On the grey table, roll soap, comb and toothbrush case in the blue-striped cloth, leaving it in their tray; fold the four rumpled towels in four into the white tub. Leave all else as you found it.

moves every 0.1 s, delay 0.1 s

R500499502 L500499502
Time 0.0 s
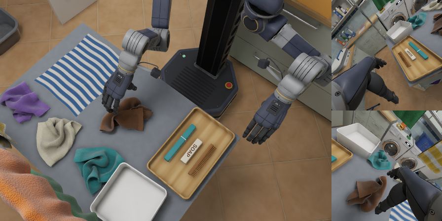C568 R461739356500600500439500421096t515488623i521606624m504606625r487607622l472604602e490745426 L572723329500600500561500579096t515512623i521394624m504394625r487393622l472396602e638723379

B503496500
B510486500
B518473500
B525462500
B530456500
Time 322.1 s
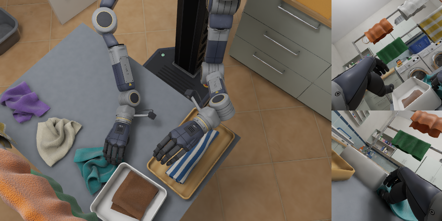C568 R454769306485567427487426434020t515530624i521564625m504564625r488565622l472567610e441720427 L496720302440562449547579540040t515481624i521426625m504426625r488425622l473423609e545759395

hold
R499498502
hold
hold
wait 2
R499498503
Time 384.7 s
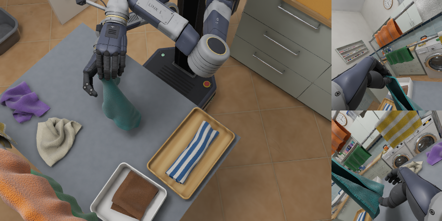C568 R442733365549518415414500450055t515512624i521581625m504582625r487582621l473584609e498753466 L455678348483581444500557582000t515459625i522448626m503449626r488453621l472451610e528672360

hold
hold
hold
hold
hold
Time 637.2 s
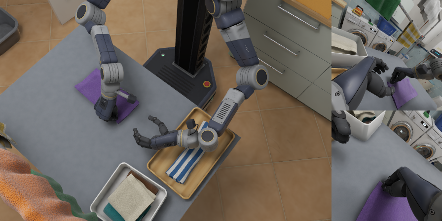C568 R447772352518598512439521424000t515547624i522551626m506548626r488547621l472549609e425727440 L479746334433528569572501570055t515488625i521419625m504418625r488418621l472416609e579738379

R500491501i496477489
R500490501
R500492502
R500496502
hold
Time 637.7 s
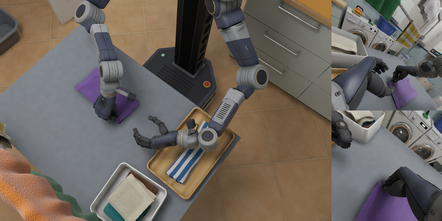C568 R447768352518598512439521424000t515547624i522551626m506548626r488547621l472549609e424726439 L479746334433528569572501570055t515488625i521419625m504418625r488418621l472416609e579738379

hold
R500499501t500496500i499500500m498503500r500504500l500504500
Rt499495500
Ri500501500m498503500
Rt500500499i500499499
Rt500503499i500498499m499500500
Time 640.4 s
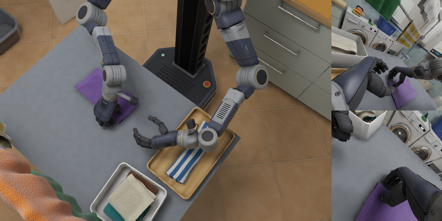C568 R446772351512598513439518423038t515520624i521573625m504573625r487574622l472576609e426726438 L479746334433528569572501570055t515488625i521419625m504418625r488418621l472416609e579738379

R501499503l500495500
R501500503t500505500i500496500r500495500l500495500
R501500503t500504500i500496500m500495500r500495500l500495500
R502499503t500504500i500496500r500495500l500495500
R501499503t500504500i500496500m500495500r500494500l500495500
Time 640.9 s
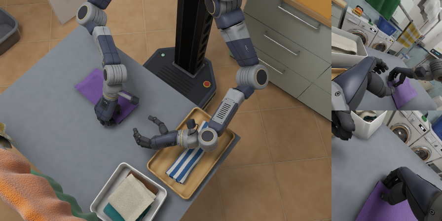C568 R447772352512598513439518423025t515527624i521567625m504566625r487566622l472568609e426727438 L479746334433528569572501570055t515488625i521419625m504418625r488418621l472416609e579738379

R501500503t500504500i500496500m500495500r500494500l500495500
R501500503t500504500i500496500m500495500r500494500l500495500
R501500503t500504500i500496500m500495500r500494500l500495500
R501500503t500504500i500495500m500495500r500494500l500495500
Rt500505500i500495500m500495500r500494500l500495500
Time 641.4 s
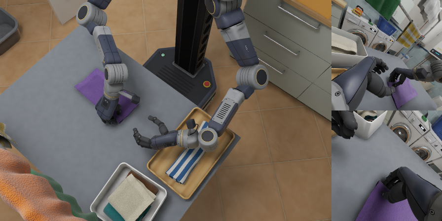C568 R448773353512598513439518423013t515532624i521561625m504559625r487557622l472560609e426727439 L479746334433528569572501570055t515488625i521419625m504418625r488418621l472416609e579738379

Rt500505500i500495500m500494500r500494500l501495500
Rt500506500i500494500m500494500r500494499l501495500
Rt500507499i500494499m500494499r500495499l500495500
Rt500508499i500493499m500493499l500495500
Rt500504499i500493499m500493499l500496500
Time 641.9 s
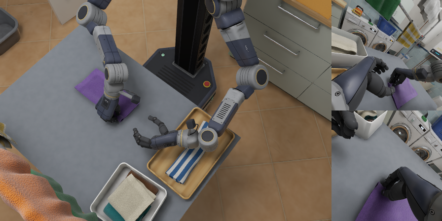C568 R448773353512598513439517423005t515535625i522556626m504553626r487548621l472552609e426728439 L479746334433528569572501570055t515488625i521419625m504418625r488418621l472416609e579738379

Ri499493499
Ri499492498m501497498
Rt502519494i499491496m501494496
Rt503532487i498486493m501490494
Rt505541480i498481490m501487493
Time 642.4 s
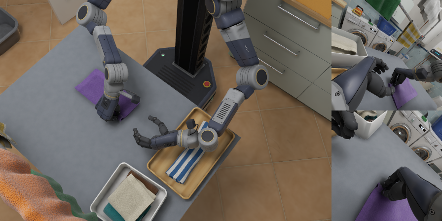C568 R448772353512598513439517423000t515536625i521551626m504550626r487547621l472549609e426728439 L479746334433528569572501570055t515488625i521419625m504418625r488418621l472416609e579738379

hold
L500499501
hold
R500500501
R500496502
R501491502
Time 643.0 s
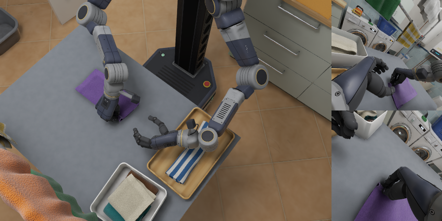C568 R448772353512598513439518423000t515538625i521552626m505551626r487547621l472549609e426727439 L479746334433528569572501570055t515488625i521419625m504418625r488418621l472416609e579738379

R501487502
R501485502
R500485503499500500500
R500486503e496493500
R501485503498500500500
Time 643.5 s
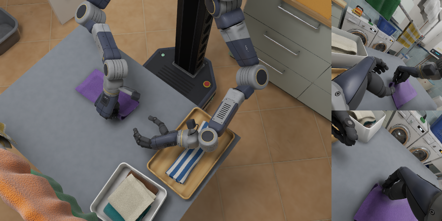C568 R448766353512599512439517423000t515539625i521552626m505551626r487547621l472549609e425726438 L479746334433528569572501570055t515488625i521419625m504418625r488418621l472416609e579738379

R501482504497499499500
R501478506496499499500
R502474507495499499500
R502473507495499498500
R503472507495499498500
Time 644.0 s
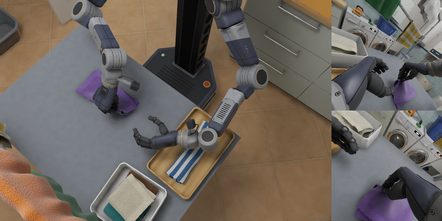C568 R449756355513599506440513421000t515539625i521552626m505551626r487547621l472549609e422724440 L479746334433528569572501570055t515488625i521419625m504418625r488418621l472416609e579737379

R503472507495499498500e492494503
R502472507494499498500e492494503
R502475507495499499500e494495502
R502480506496499499500e496495501
R501488504
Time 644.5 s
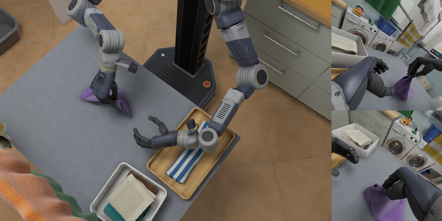C568 R450741358516599497442507419000t515539625i521552626m505551626r487547621l472549609e418721442 L479746334433528569572501570055t515488625i521419625m504418625r488418621l472416609e579737379

R500495502
hold
hold
hold
hold
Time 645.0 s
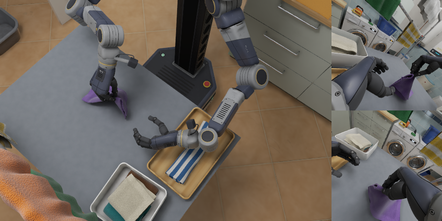C568 R451738358517598495442506419000t515539625i521552626m505551626r487547621l472549609e417720442 L479746334433528569572501570055t515488625i521419625m504418625r488418621l472416609e579737379

hold
hold
hold
hold
hold
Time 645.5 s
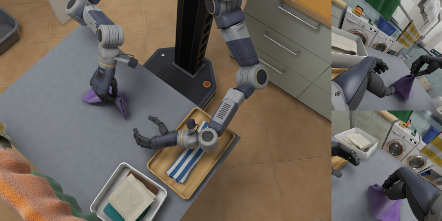C568 R451738358517598495442506419000t515539625i521552626m505551626r487547621l472549609e417720442 L479746334433528569572501570055t515488625i521419625m504418625r488418621l472416609e579737379

R500499502499500500500
hold
R500500502499500501500 L498499502501500499500
R501499503494501504500 L492501506504502497500
R502499504489500508500 L486503509507504495500
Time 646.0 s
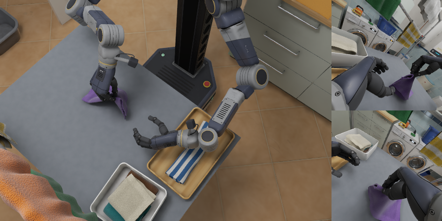C568 R451738358516599494442504419000t515539625i521552626m505551626r487547621l472549609e417721442 L478746334433528569572500570055t515488625i521419625m504418625r488418621l472416609e578737379

R502499505487500510500 L484504510508505493500
R503500506486500510500 L483503510508505493500e489488484
R503500505486500509500 L483503510508505494500e487488485
R503500505487500509500 L484504510508505494500
R503499505487500510500 L484504510508505493500
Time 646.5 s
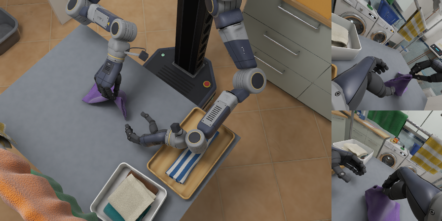C568 R451738359500596471444476421000t515539625i521552626m505551627r487547621l472549609e415726447 L470748339443524578577482562055t515488625i521419625m504418625r488418621l472416609e573732372

R503500506487500510500e497507509 L484504510508505493500
R503500505487500509500e497506509 L484504510507505494500
R502500504489500508500 L486503509506504495500
R502500503494500504500 L492501506503502497500
R500500502498500501500
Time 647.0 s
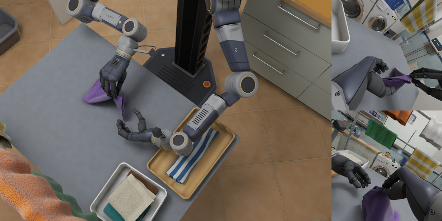C568 R452738360484585449450449430000t515539625i521552626m505551627r487547621l472549609e414730452 L462751343453518586579465550055t515488625i521419625m504418625r488418621l472416609e564729366

L501499501
L501499501500500500500
hold
hold
L497500506
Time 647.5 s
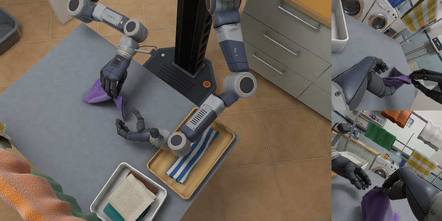C568 R452738361483584448451447431000t515539625i521552626m505551627r487547621l472549609e414731453 L462751344453518587579463550055t515488625i521419625m504418625r488418621l472416609e564728366

L493501512
L491503515
R500499502 L491503516
L491502516
L492502515e500502501
